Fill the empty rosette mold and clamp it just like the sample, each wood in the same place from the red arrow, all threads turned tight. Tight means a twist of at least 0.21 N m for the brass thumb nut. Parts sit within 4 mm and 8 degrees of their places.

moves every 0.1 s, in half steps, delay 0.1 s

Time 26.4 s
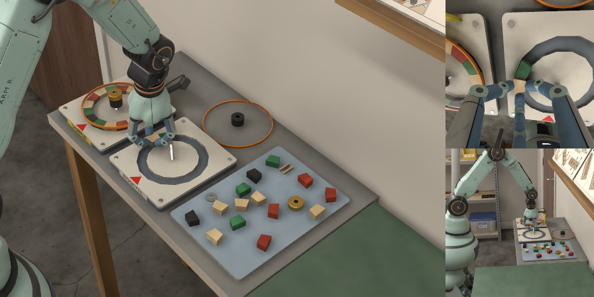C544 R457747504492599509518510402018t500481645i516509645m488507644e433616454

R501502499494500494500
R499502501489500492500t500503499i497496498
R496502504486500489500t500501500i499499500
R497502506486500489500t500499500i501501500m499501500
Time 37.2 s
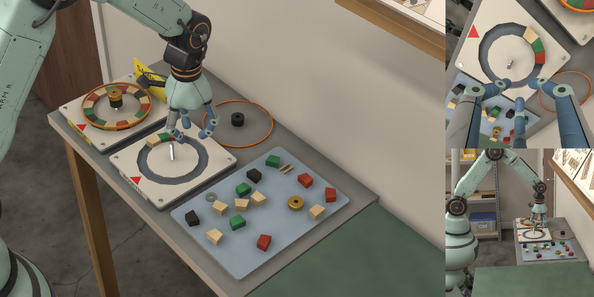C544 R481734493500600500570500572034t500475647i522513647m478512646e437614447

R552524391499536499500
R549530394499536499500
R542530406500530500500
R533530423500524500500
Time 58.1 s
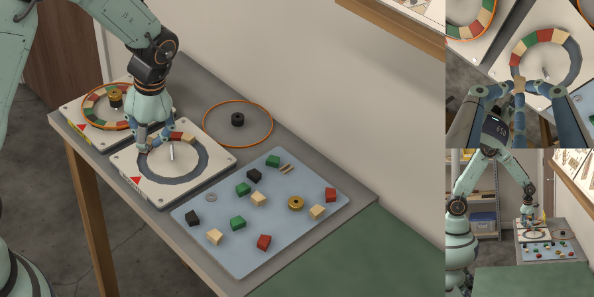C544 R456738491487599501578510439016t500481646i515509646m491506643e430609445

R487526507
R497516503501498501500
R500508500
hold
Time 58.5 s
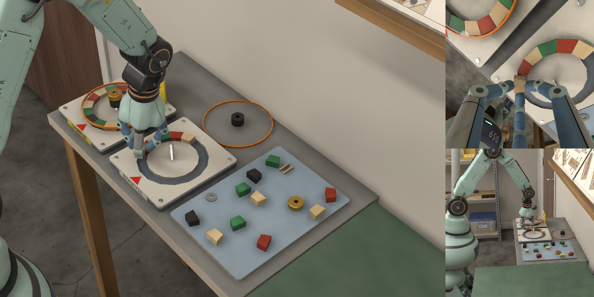C544 R453743493486599501583512446016t500481646i515509646m491506643e431612449

hold
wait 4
R501504499501500499500
R501508499
R501512499
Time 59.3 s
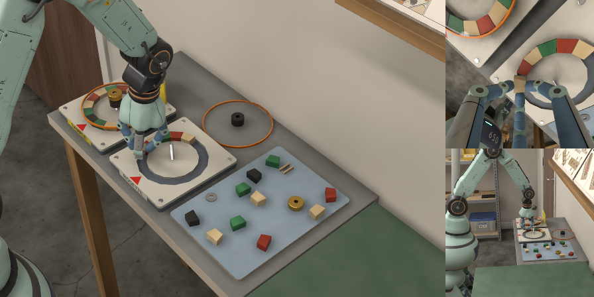C544 R453744493487599502583512446016t500481646i515509646m491506643e431612449

R500514500
R500514500
R501510501
R503506500
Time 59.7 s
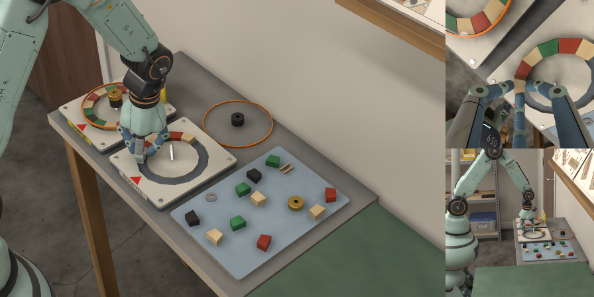C544 R454746493487599502583512446016t500481646i515509646m491506643e433614451

R506504500501500499500
R503504500500500492500
R497504500498500484500t500503499i498496498
R494502500498500482500t500502499i499499499
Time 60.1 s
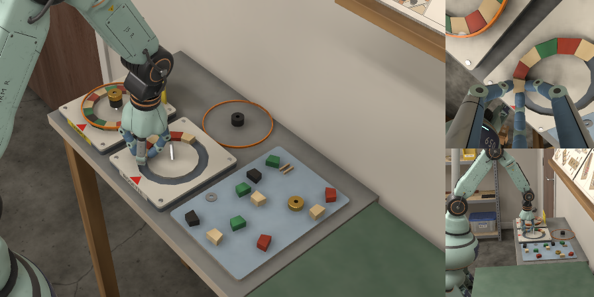C544 R454748493489599502583510446016t500481646i515509645m491506643e433614451

R494500503498500484500t500499500i501501500m499501500
R496500501499500490500t500497500i503502500m497502500
R499500501t500497500m496502500
hold
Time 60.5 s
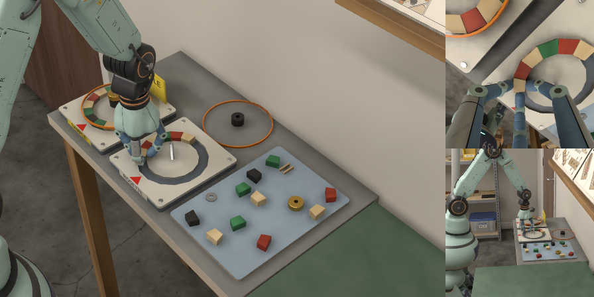C544 R454748493500600501584501446019t500479646i517510646m490506643e429613452

Ri502501501m494503502
Ri502501501m493504503
R500492500t500499501
R500482500t500498501i503501501m494503502
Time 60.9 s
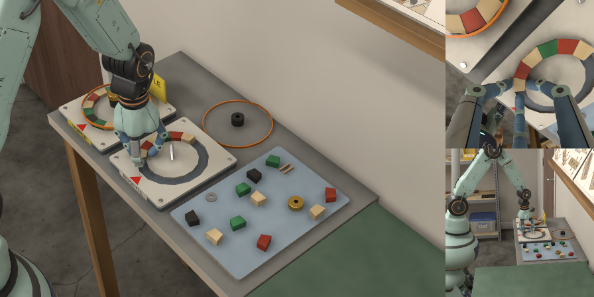C544 R454748493500600501584500446026t500477646i519511646m484509645e429613452

R501470496500498500500t500498500
R507462490500496500500i502501500
R522462469500488500500t500499500
R538470442500480500500
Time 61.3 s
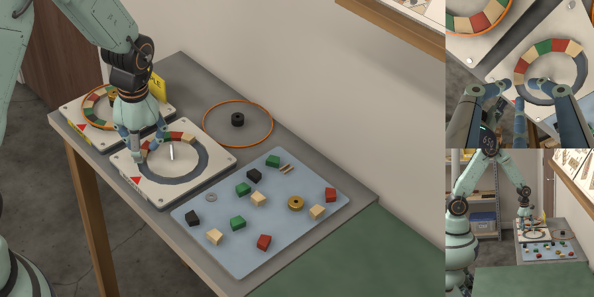C544 R454742492501600501585500447033t500475646i522512647m479512647e427609447

R555484419500472500500
R565498406497466500500
R567510401497464500500
R567520401499462499500
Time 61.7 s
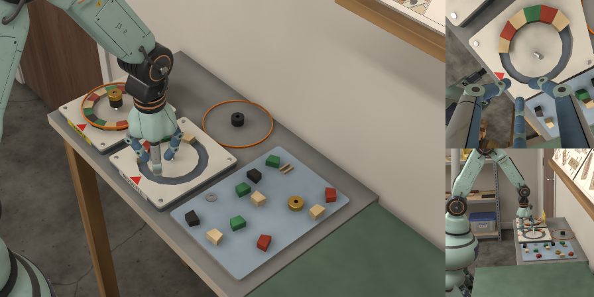C544 R465738476500600501594501465034t500475647i522513647m479512647e429606438

R564524403497464497500
R557524413496468499500
R543520436497476500500
R525516463499486499500
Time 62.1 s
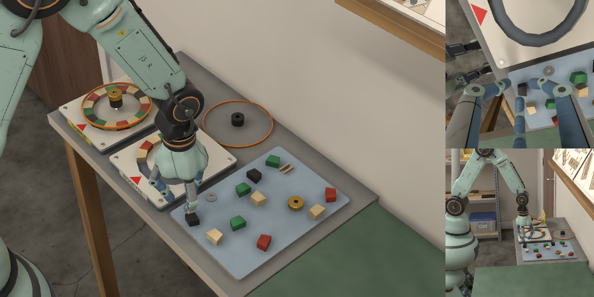C544 R479742455500600501600500491034t500475647i522513647m479512647e437607432

R511508483499494499500
hold
hold
hold
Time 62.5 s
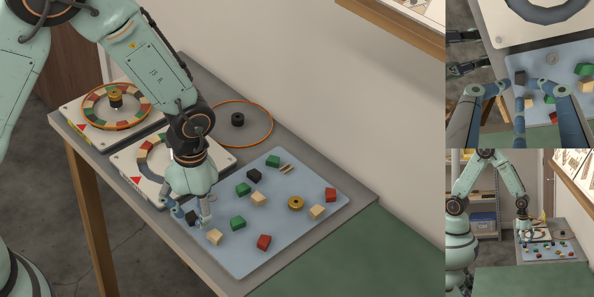C544 R482744450500600500600500497034t500475647i522513647m479512647e440609431

hold
hold
hold
R500510500500502500500
R500520500500506500500t500501500i499500500m501500500
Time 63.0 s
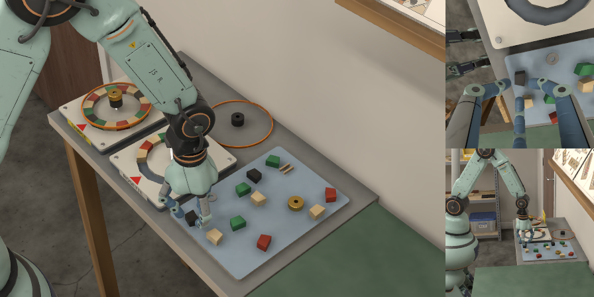C544 R482745450500600500600500497034t500475647i522513647m479512647e440609431

R500524500t500504498i495497498m505497498
R500520500t500505500i496498500m504498500
R500512500t500502499i498498499m503498499
R500506500t500504499i495497498m505497498
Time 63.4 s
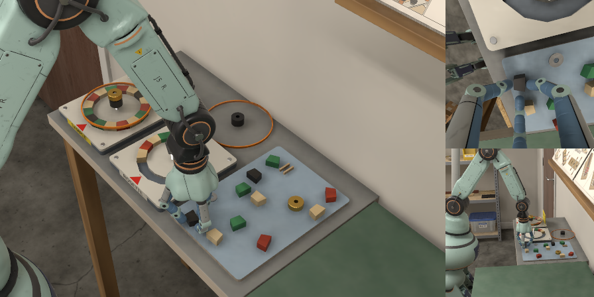C544 R482749450500600500600500494027t500479646i519511646m482510646e443611432

Rt500501500i499499500m501499500
Rt500503500i496498499m504498499
Rt500503499i496497499m504498499
Rt500504498i495497498
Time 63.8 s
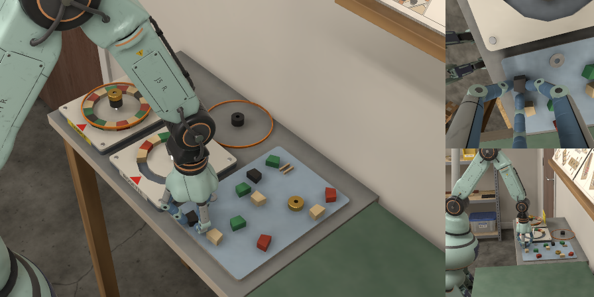C544 R482750450500600500600500494021t500480646i516510645m485509645e443611433

Rt500504499m503498499
hold
Ri497496498
Rt500504499i497495499m501499500
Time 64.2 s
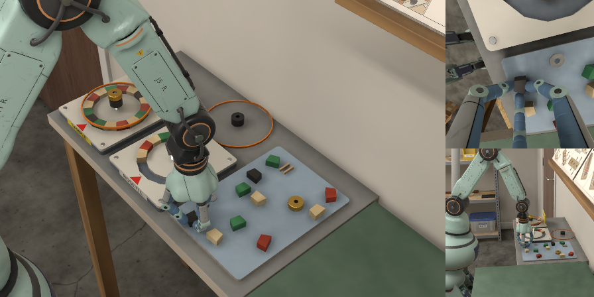C544 R482750450500600500600500494017t500481646i515510645m489506644e443611433

hold
R500498500
R500490500t500505499i496494498m501499500
R500478500
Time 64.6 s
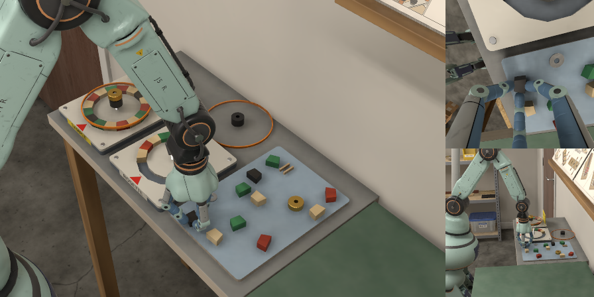C544 R482749450500600500600500494016t500482646i515510646m489506644e443611433

R500464500
R500452506
R500448531501496499500
R500452562504490496500
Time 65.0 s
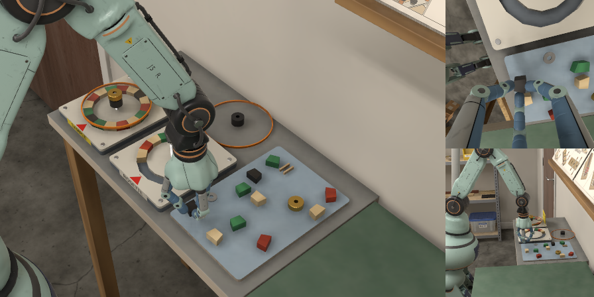C544 R482740452501600500600500495016t500482647i515510646m490505644e438607430

R502470598506484494500
R504492624504482493500
R504512636506480491500
R504526639508480491500
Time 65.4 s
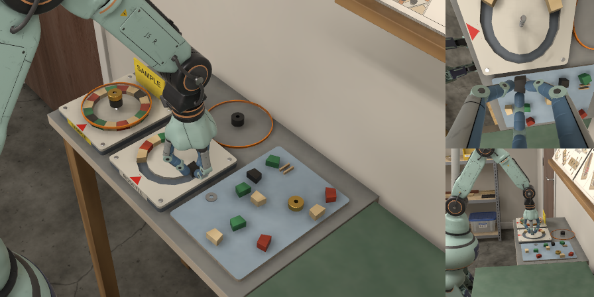C544 R483736474505600503600495507016t500482647i515510646m490505644e434607435

R505530626507482493500
R503530607507484493500
R502526572506488494500
R500518534503494497500
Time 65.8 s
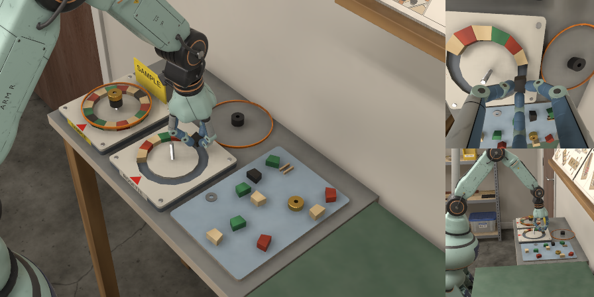C544 R484742500510599508598489519016t500482647i515510646m490505644e438616449

R500508511
hold
hold
hold
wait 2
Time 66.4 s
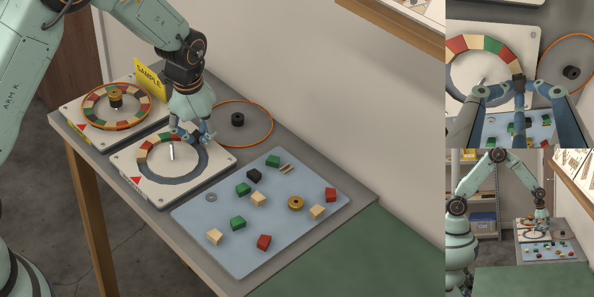C544 R484743502510599509597488521016t500482647i515510646m490505644e438618452

hold
R501504499
R500508497501500501500
R500512497
R501514499
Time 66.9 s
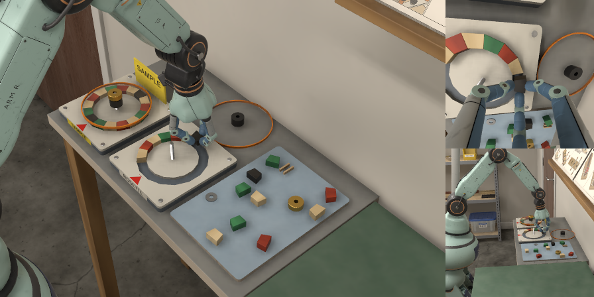C544 R484744502510599510597488520016t500482647i515510646m490505644e439618452

R500514500
R499510501
R496506499t500505497i496493497m501500499
R496504499499500501500
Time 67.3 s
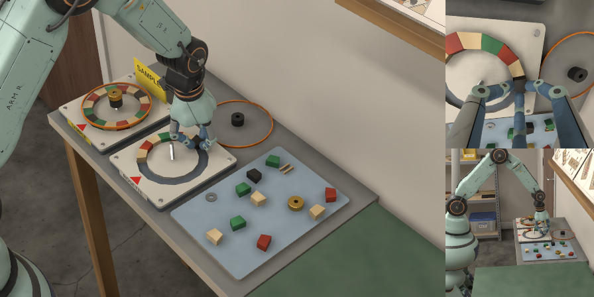C544 R484747502510599510597488520016t500482647i515510646m490505644e440620453

R497502500494500506500
R501504501490500513500t500504498i497495498
R504504504487500516500t500501499i499498499
R504502504489500514500t500499500i501500500m499500500
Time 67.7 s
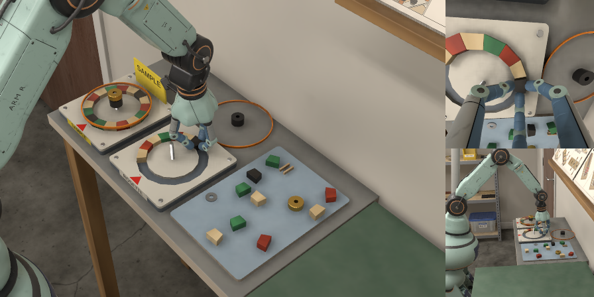C544 R483748502503600505598496521016t500482646i516510646m490506643e441621454

Rt500497500i503501500m497502500
Rt500496501i504502500m495503501
Rt500496500
Rm495503501
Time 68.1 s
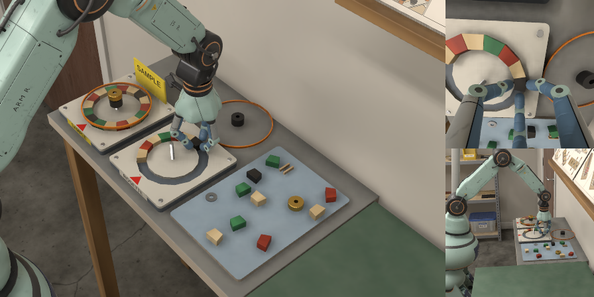C544 R484748502499600501598501521023t500478646i519511646m487507644e443624456

Rt500499500m495503502
R500494500m495503502
R500484500t500498501i502501501m495503502
R503476500499498499500t500498500
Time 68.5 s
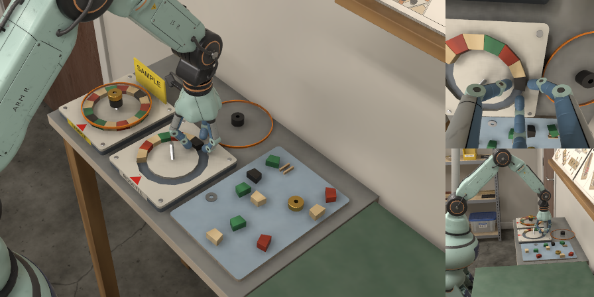C544 R484747502499600501598501521030t500476646i520512646m481511646e443624456

R508472497497496497500
R528474491494490492500i501500500m498501500
R549480487493484484500
R571490483490476479500
